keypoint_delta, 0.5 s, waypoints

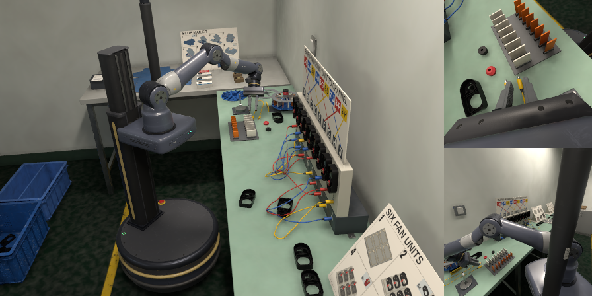R 112 901 2002, -11 77 -62, -98 0 18, 23. Base. Camera 956, -3 49 87, 100 6 0

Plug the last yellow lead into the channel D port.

R500540493 B500500500
